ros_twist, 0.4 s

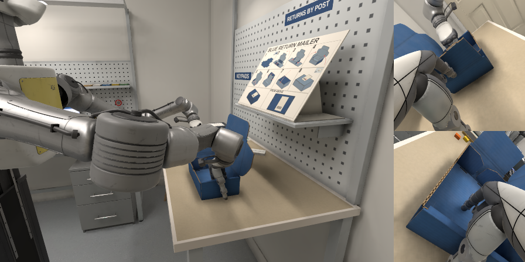R 662 -105 17, 10 -3 -99, 0 100 -3, 66, tips 10 -4 134, 16 109 135, 7 47 80, -11 43 71. L 656 187 66, 9 -27 -96, -8 96 -28, 75, tips 9 10 133, 16 -115 133, 7 -47 80, -11 -43 71. Base. Camera 453 -728 425, 20 94 -28, 98 -21 -2

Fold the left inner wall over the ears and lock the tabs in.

right_twist: {linear: {x: 0.000, y: 0.000, z: 0.000}, angular: {x: 0.00, y: 0.00, z: 0.00}}
right_gripper: {position: 0.051}
right_thumb: {thumb_x: 0.000, thumb_y: 0.000, thumb_z: 0.000}
right_index: {index_x: 0.003, index_y: 0.001, index_z: -0.002}
right_middle: {middle_x: 0.000, middle_y: 0.000, middle_z: 0.000}
right_ring: {ring_x: 0.000, ring_y: 0.000, ring_z: 0.000}
left_twist: {linear: {x: 0.000, y: 0.000, z: 0.000}, angular: {x: 0.00, y: 0.00, z: 0.00}}
left_gripper: {position: 0.074}
left_thumb: {thumb_x: 0.000, thumb_y: 0.000, thumb_z: 0.000}
left_index: {index_x: 0.000, index_y: 0.008, index_z: 0.004}
left_middle: {middle_x: 0.000, middle_y: 0.000, middle_z: 0.000}
left_ring: {ring_x: 0.000, ring_y: 0.000, ring_z: 0.000}
cmd_vel: {linear: {x: 0.000, y: 0.000}, angular: {z: 0.000}}
